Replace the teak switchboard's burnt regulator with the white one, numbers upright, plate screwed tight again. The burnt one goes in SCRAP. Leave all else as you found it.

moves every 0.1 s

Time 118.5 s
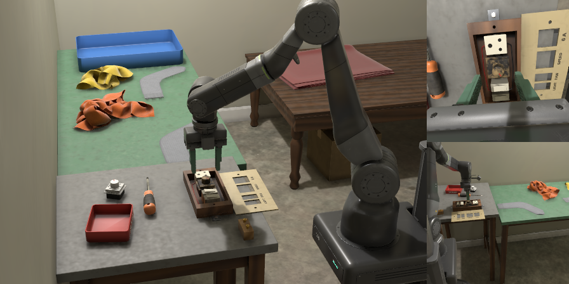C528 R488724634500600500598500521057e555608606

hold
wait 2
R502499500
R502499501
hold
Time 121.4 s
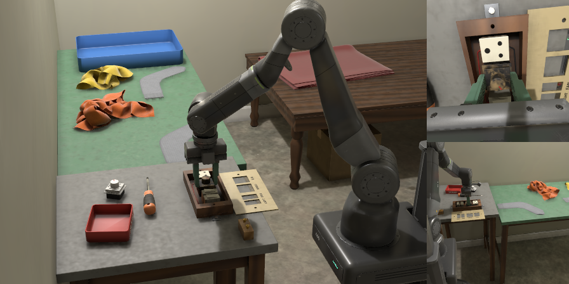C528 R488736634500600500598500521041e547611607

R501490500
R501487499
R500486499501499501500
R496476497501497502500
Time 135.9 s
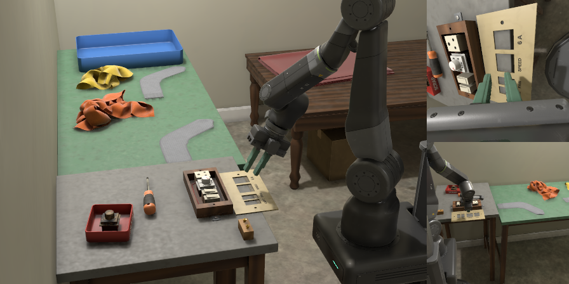C528 R522729640450586489584551518022e583600607

R535505506496500516500
R534505506496500516500
R528506505496499519500
R522507504495499521500
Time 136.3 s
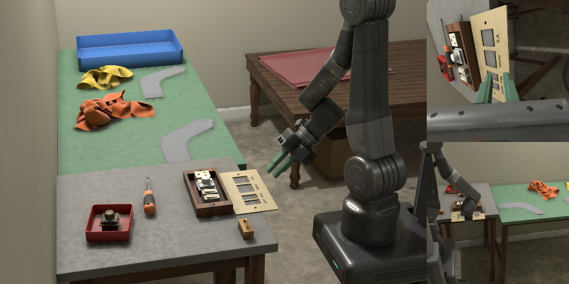C528 R535732641428568484566573514017e585601618

R516508503495500522500
R507510501495500524500
R500511500494499525500
R498511500494499525500
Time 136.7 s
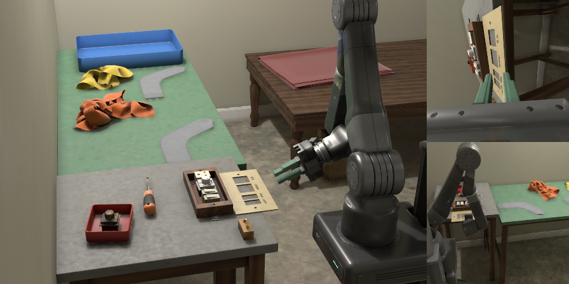C528 R538736642409536480535593507017e587617658

R498510498494500525500
R497511498495501523500
R494513497497500516500
R493513496498499509500
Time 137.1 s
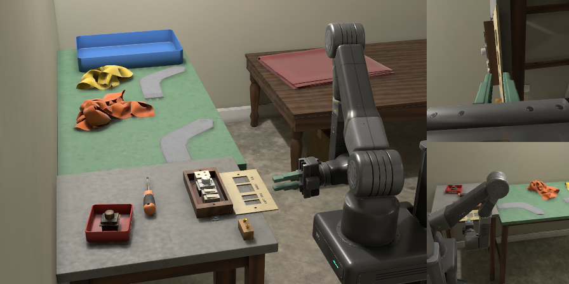C528 R536741642402506479506600501017e589648688

R495508497499500504500
R498504499
R500501498500500500500
hold
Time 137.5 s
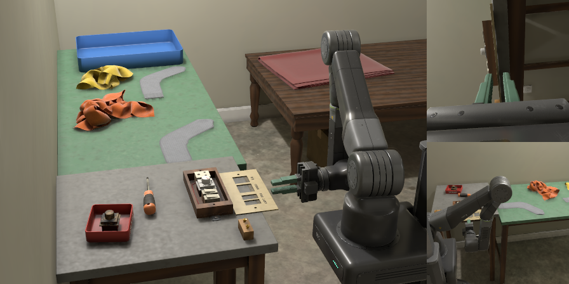C528 R535743642402504479503600501017e587655692

hold
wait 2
R499500499
R498500499
R498500499
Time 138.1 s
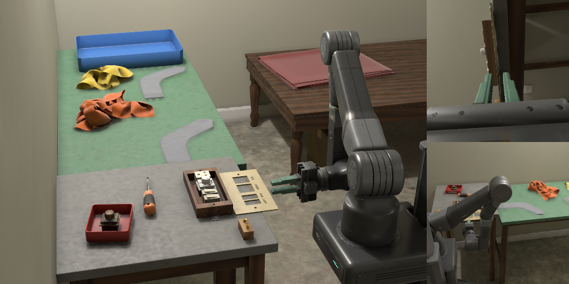C528 R535743642402504479504600501017e587654692

hold
hold
R495500497
R490501496
R487501496500499500500
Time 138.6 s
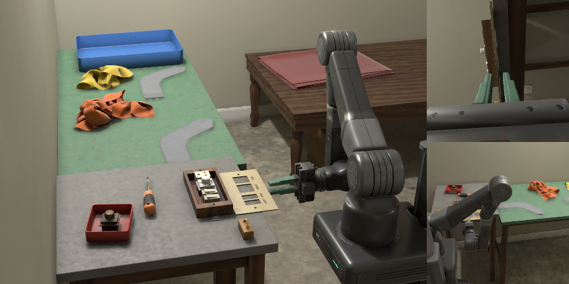C528 R533743641402504479504600501017e583655692

R489500496
R493500497
hold
hold
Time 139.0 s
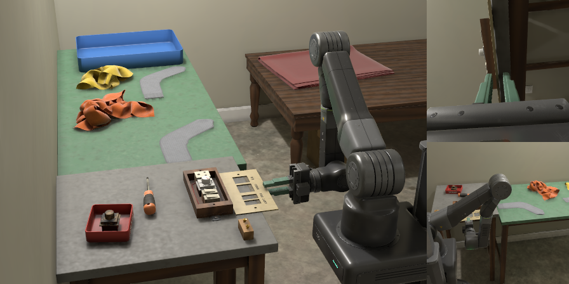C528 R529743640402504478504600501017e579655691

R500500499500500501482
R500500499
hold
hold
